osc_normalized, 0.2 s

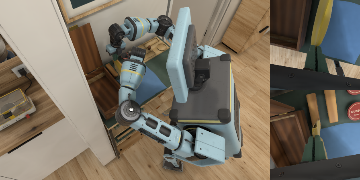R 601 -202 1031, 12 5 -99, -60 -79 -11, 2. L 454 -86 1029, 14 1 -99, -61 -79 -10, 2. Base. Camera 270 528 1918, 14 -51 -85, -96 -27 0

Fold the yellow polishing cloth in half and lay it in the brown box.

[0.000, 0.000, 0.000, 0.000, 0.000, 0.000, 0.92, 0.000, 0.000, 0.000, 0.000, 0.000, 0.000, 0.93, 0.000, 0.000, 0.000]
